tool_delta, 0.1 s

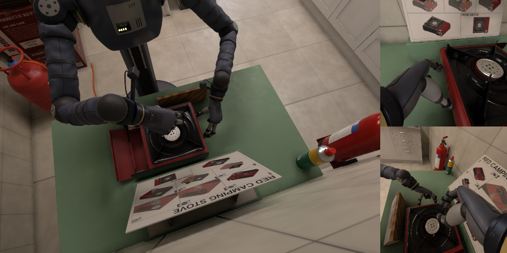R -63 610 290, 11 91 39, 96 0 -27, 24, tips 15 27 124, 23 66 126, 6 66 125, -10 41 66, -21 39 59. L 55 842 356, -56 79 -24, -39 0 92, 96, tips 7 8 123, 21 -103 125, 6 -102 125, -10 -40 65, -21 -39 58. Base. Camera 902, 1 92 38, 100 -1 0

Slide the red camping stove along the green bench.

R500499500500500500501t500500500i500500500m500500500l500500500 L505501504500501500498t508499501i502503502m500500500r500500500l500500500 B500500500
